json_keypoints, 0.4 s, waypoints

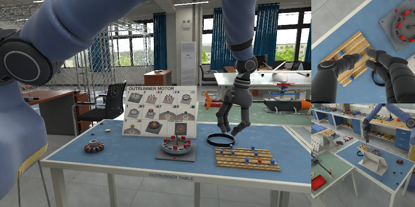R 323 -850 133, 4 17 -98, 77 62 14, 14, tips 0 -19 177, 15 18 178, -15 17 178. Base. Camera -493 -601 441, 97 6 -23, 6 -100 -4
{"arm": {"points": [318.5, -869.9, 251.5, 310.4, -860.1, 131.0, 336.5, -839.0, 135.7], "thumb": [0.0, -19.0, 176.6], "index": [15.2, 17.6, 177.9], "middle": [-15.2, 17.1, 178.0]}, "base": [0.0, 0.0, 0.000]}

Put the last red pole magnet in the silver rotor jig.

{"arm": {"points": [270.6, -978.5, 170.6, 261.5, -970.4, 50.1, 286.0, -947.5, 54.5], "thumb": [0.0, -19.2, 176.6], "index": [15.2, 17.7, 177.8], "middle": [-15.2, 17.0, 177.9]}, "base": [0.0, 0.2, 0.000]}
